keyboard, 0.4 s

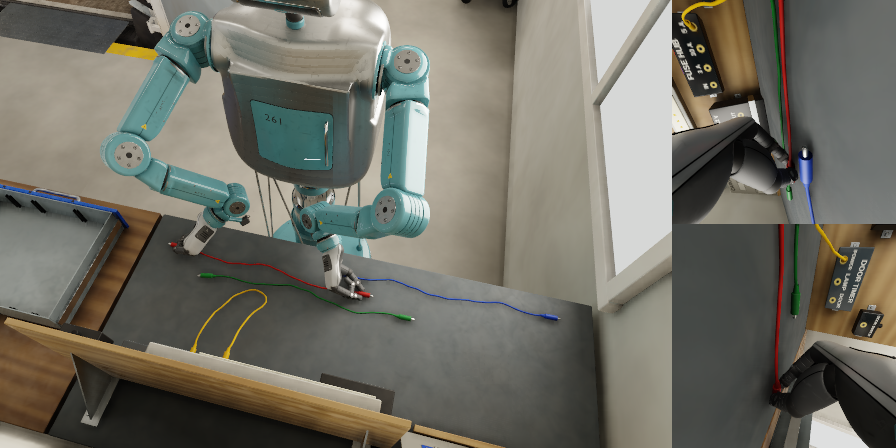R -427 1084 602, -78 59 21, -27 -1 -96, 0, tips 15 38 124, 17 59 128, 6 44 68. L 63 1084 465, 76 59 -26, 32 0 95, 0, tips 15 -39 124, 17 -60 128, 6 -43 68. Base. Camera 1947, 0 85 53, 100 0 0

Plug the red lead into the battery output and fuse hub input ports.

R> d1 r16 middle 0 0 -2 L> r15 middle 0 0 -4
